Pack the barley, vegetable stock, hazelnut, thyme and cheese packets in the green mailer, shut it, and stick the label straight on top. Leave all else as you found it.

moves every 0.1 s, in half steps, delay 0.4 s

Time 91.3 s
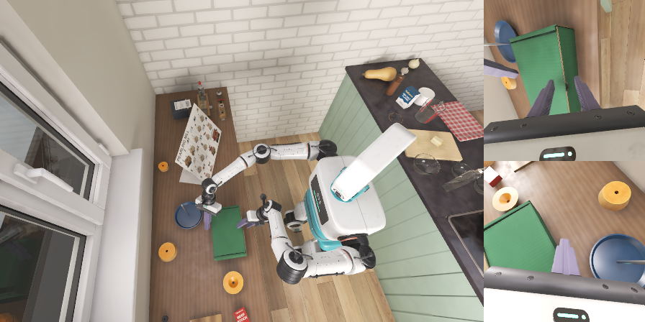C561 R454808321489584447414518547000e524745397 L502808324450586492585551513047e541712266

R524466601500500500540
R518474579500500500524e523484568
R512484554e518486542
R505494527
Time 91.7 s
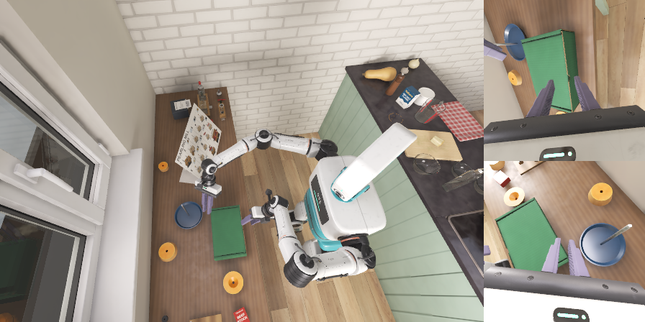C561 R455792340489584446413519546029e526737413 L506796325450586493585550513052e546703263

hold
R500500500
hold
B500500499
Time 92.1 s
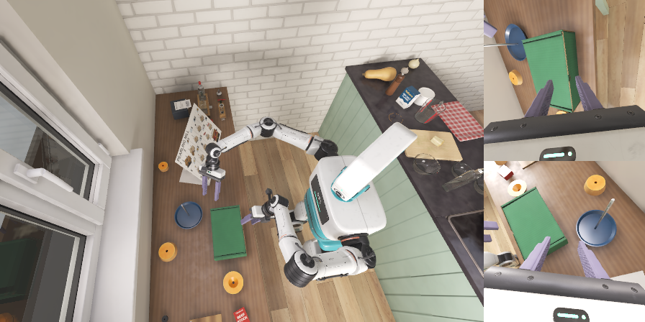C561 R459786356489584446413519547064e531733429 L506796325450587493586550513052e546702263

B498500494
B494500483
R502500501 B489500470
R503500503 L503498503 B485500459
B482501449
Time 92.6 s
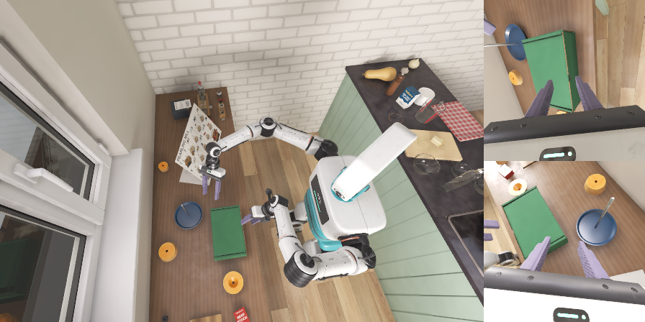C561 R459786356489584446413519546064e532733429 L506796325450587493586550513052e546702263

R501500503 B480502441
B477502434
R502498501 B475501429
B474501426
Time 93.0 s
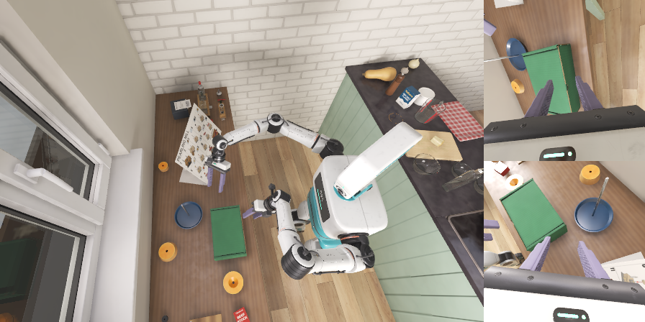C561 R465787370485584448418519554064e544733437 L510796335450587497586550506052e544702270

L502500501500502500500 B474502426
L500500500 B475502427
B476502431
B478502436
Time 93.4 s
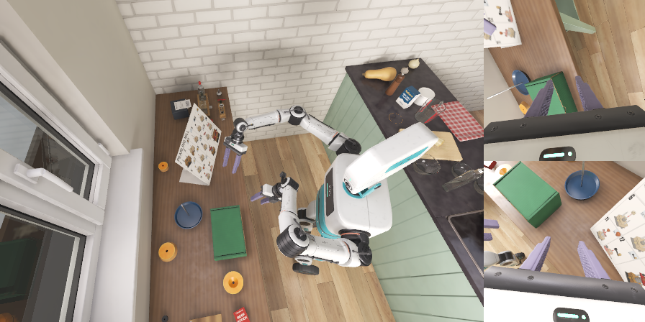C561 R482787396476584451428519567064e576733450 L520796354450587505586550491052e542702287

B481501443
B484500452
R498502499 B487500462
L498500499 B490501473
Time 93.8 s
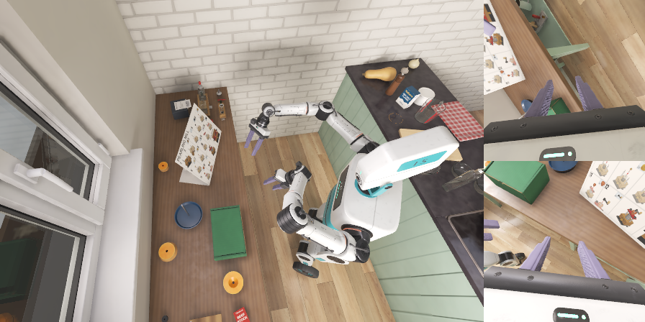C561 R511786426465584457445519582064e613733457 L538796376453587517582550471052e544702305

R496500498 B495500486
R495500496 L497500497500498500500 B500500495
R496502498 B507500493
L497502501500500500500 B515500485
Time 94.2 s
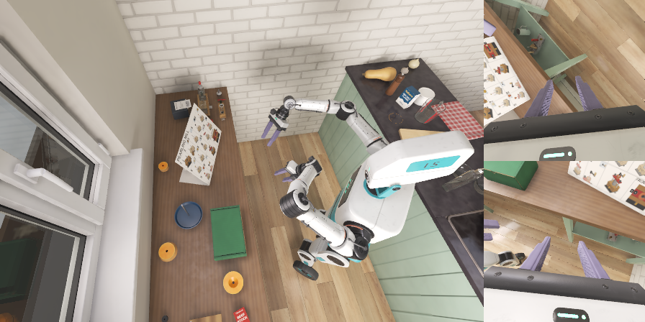C561 R537786444458584464461519590064e639733457 L555796390457587525575550457052e547702317

L499502502 B524499476
R500502504 B532499467
R500502504 L501502503 B539499459
B545498453
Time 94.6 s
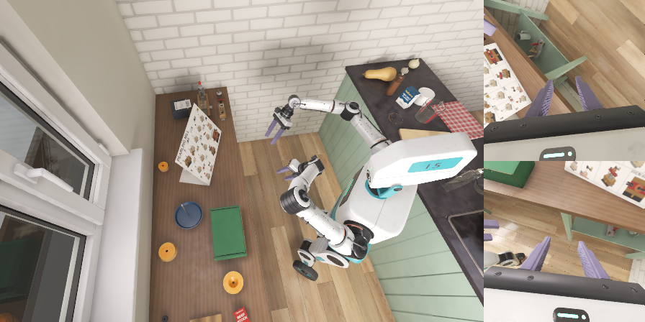C561 R541786447457584466464519591064e643733456 L557795392457586526574550455052e547702321

B551497447
R501502503 B556497441
B561497436
L501500503 B564496433
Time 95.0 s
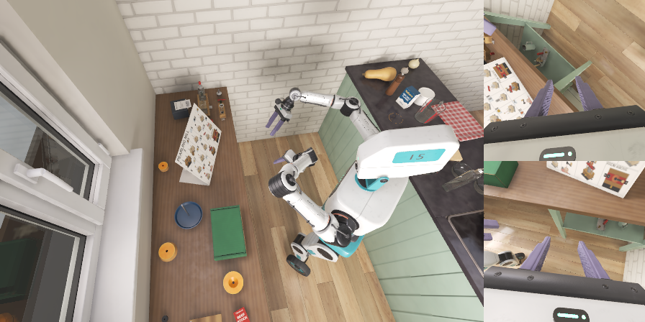C561 R542786466454584470473519594064e645733465 L553796410460586530569550448052e536702339

B566495431
B568495429
B569496428
B568496429
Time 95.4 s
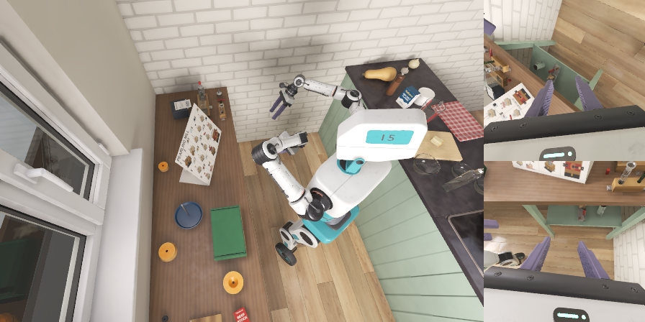C561 R550786500449584479491519598064e651733480 L550796442466586537558550436052e521702376

B566496431
R503500499 B563496433
B560496437
B556496442
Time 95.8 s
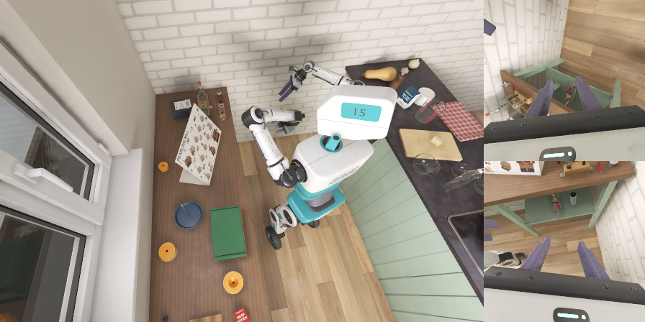C561 R567787538446584491512519597064e661733497 L554796482475587543543550425052e511702424

B551497447
B544498453
R498498499 B537499461
L499498497 B530499468
